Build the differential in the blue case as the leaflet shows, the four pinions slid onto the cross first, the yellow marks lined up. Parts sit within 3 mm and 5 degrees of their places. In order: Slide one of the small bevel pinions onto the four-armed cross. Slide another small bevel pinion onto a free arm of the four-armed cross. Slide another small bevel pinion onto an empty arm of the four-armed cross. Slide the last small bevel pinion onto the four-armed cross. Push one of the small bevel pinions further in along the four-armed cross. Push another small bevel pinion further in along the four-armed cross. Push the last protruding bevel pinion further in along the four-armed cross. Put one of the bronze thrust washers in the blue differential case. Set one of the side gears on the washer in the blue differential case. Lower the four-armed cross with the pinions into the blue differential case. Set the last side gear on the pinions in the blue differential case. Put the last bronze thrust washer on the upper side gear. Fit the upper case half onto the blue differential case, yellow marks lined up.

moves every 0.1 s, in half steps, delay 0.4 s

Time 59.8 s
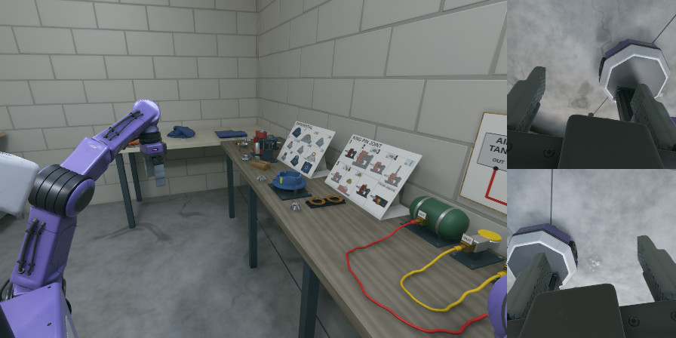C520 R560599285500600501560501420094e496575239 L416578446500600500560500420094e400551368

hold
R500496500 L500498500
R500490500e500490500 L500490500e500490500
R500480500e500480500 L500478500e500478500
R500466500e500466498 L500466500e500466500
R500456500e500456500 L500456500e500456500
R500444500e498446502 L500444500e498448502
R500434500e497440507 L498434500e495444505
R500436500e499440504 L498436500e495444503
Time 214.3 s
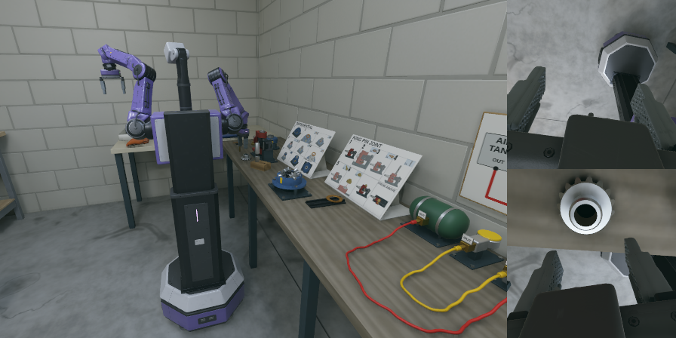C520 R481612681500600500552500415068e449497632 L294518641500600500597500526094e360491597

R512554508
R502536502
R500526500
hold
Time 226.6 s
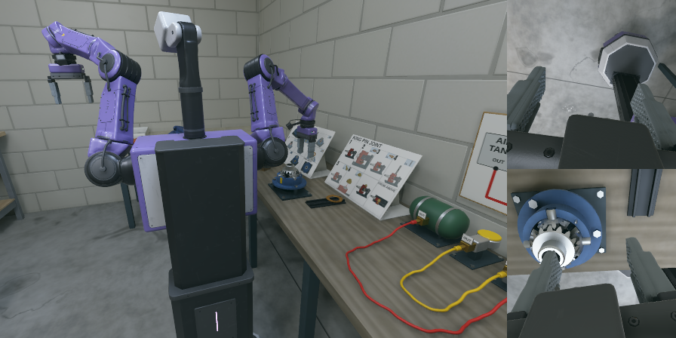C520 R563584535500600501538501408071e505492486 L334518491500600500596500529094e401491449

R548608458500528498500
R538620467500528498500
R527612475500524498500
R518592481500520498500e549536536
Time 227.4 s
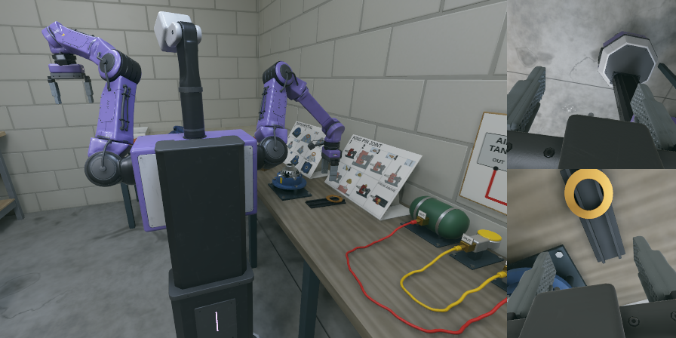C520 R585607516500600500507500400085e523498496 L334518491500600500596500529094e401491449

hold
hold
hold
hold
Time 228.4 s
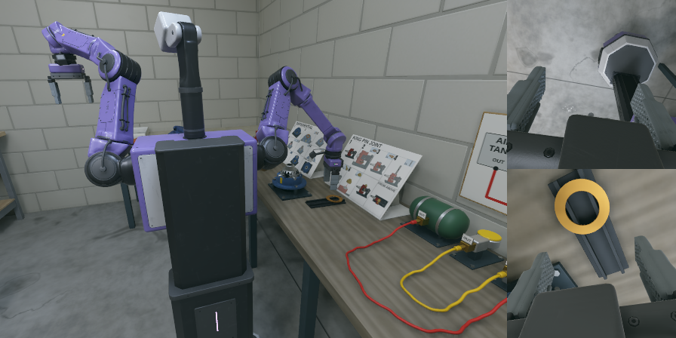C520 R586615515500600500502500400088e528502499 L334518491500600500596500529094e401491449

R506540501
R500526500
R500514500
hold
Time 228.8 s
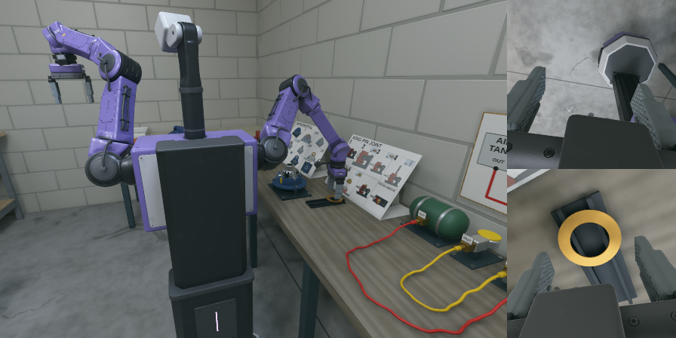C520 R593627516499600500505500400088e539509503 L335518491500600500596500529094e401491449

hold
R500500500
R500500500500500500460
R500500500500500500460
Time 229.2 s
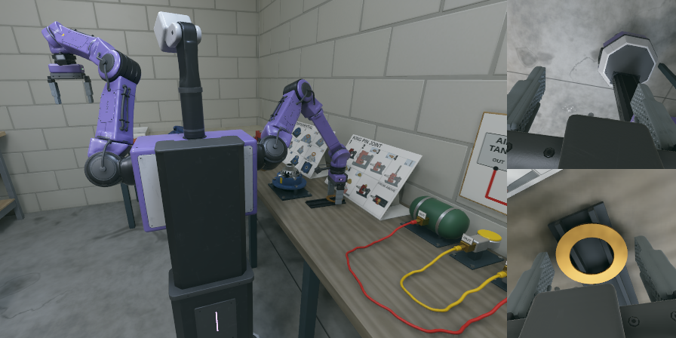C520 R594633516500600500506500400088e542512504 L334518491500600500596500529094e401491449

R500500500500500500460
R500500500500500500490
R500500500500500500490
R500500500500500500490
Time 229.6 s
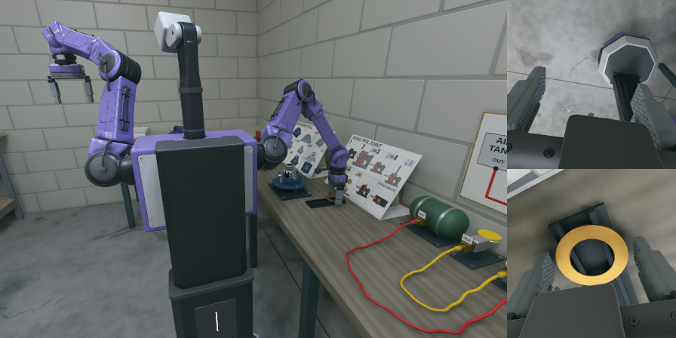C520 R594633516501600500506500400072e543512504 L334518491500600500596500529094e401491449

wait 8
R500470500500498500500
R498438502500496500500
R491400506500486500500
R483380508500474500500
R478368511500466500500e427440465
R476366514498460500500
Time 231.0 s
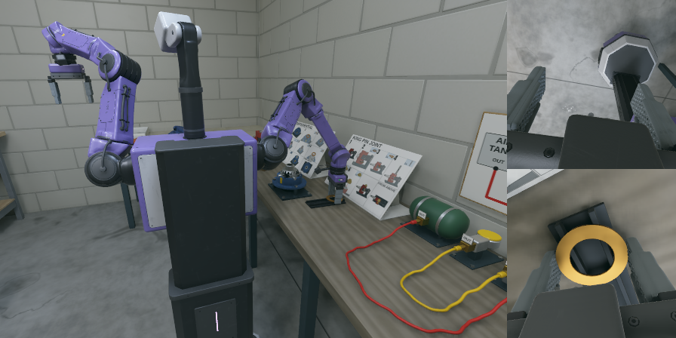C520 R594632516500600500506500400072e542512504 L334518491500600500596500529094e401491449

R471370517498460502500
R466380522498458502500
R455394527498458502500
R444410533500458500500e430478473
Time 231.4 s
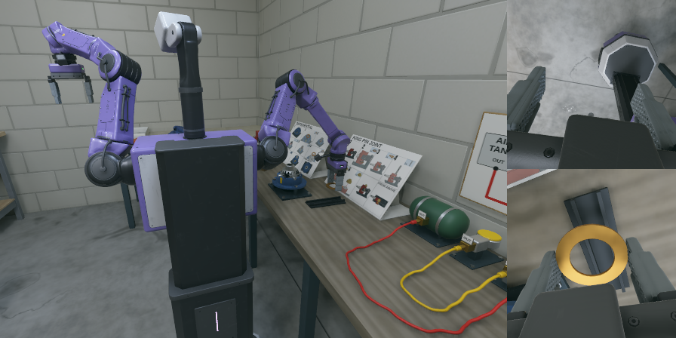C520 R592614518501600501517501401072e533503499 L334518491500600500596500529094e401491449

R430430545500458500500e423490487
R418448554500458500500e424494493
R405468562498458500500
R396484567500460500500
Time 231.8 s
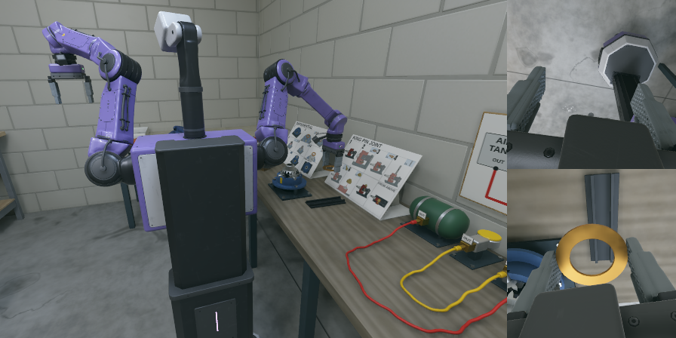C520 R587594521500600500540500408072e521495491 L334518491500600500596500529094e401491449

R389494570500460502500
R387502571500460502500
R390522568500458502500
R402542563500460502500
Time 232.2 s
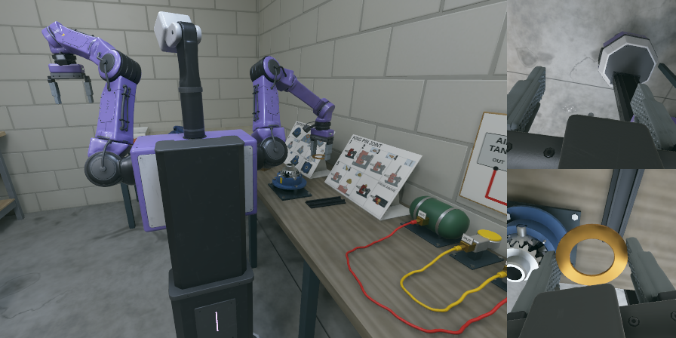C520 R574584529501600500560500420072e509493489 L334518491500600500596500529094e401491449

R421554551500466502500e478518521
R443554538500472502500
R466538522
hold
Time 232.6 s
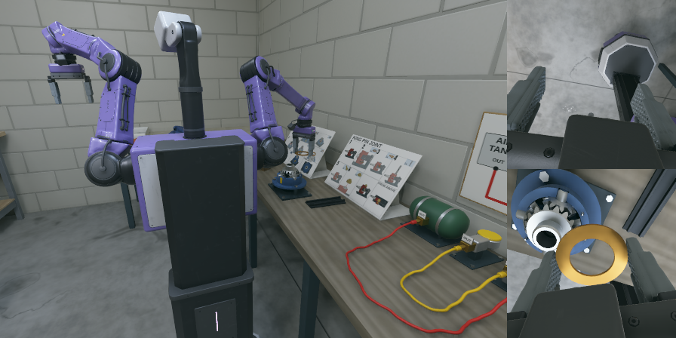C520 R556584540501600500577499436072e501493488 L334518491500600500596500529094e401491449

hold
hold
hold
hold
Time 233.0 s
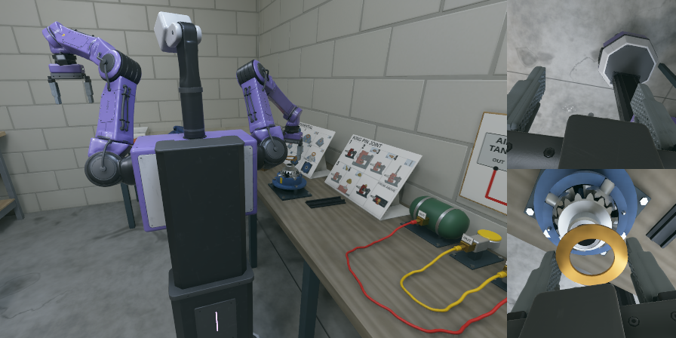C520 R544593547500600500587500451072e498496491 L334518491500600500596500529094e401491449

R504522507502500498500
R507542515502498498500
R507552515
R506546509
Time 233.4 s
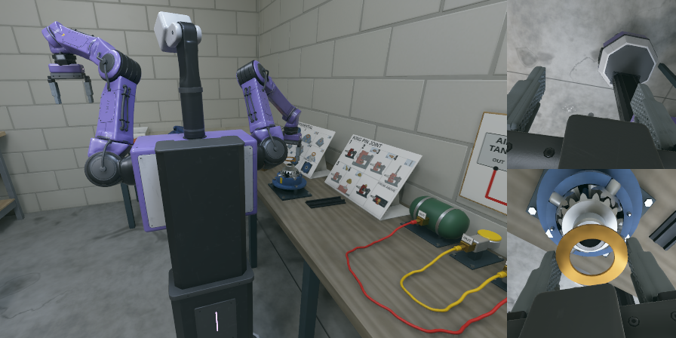C520 R544594548500600500587500451072e498496492 L334518491500600500596500529094e401491449

R503538503
R500534498
R500528498
R500522500
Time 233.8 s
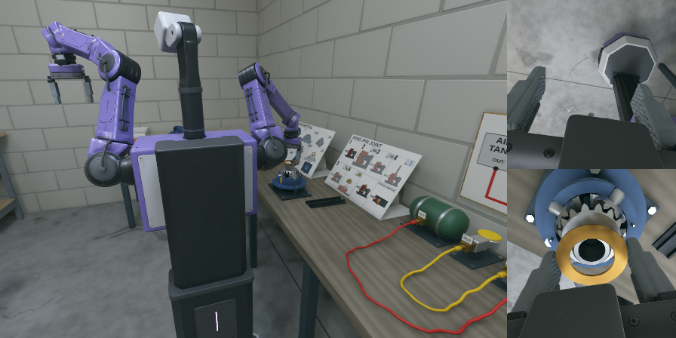C520 R545600550501600500588500452072e499498495 L334518491500600500596500529094e401491449

hold
R500506500
hold
hold
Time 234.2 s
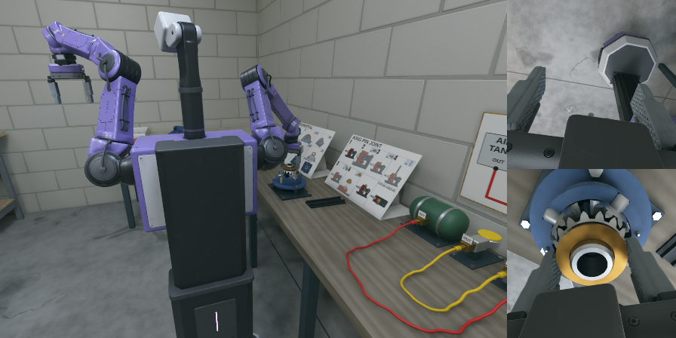C520 R545605550501600501588500452072e501500498 L334518491500600500596500529094e401491449

hold
R500502500498500500511
hold
R500500500
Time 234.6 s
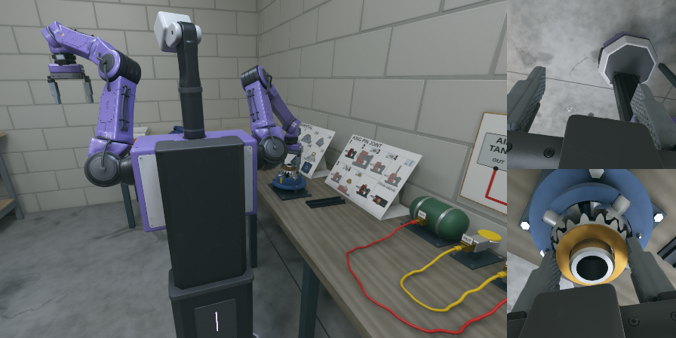C520 R545606550500600501588500452072e501500499 L334518491500600500596500529094e401491449

R500494500
R500480498
R500460498
R500424500e480480466
R500390500
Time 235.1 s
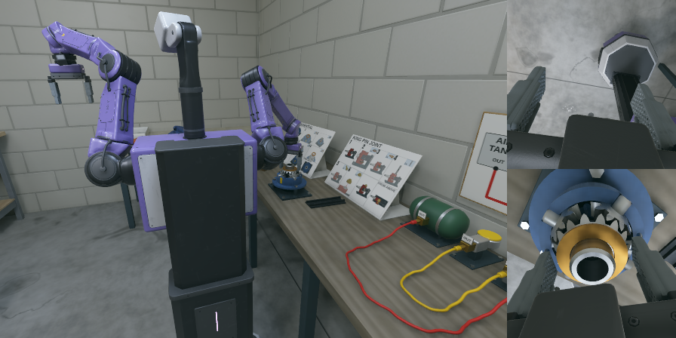C520 R545606550500600500588500452083e501500499 L334518491500600500596500529094e401491449

R500366500
R500360500
R502378498
R502404500
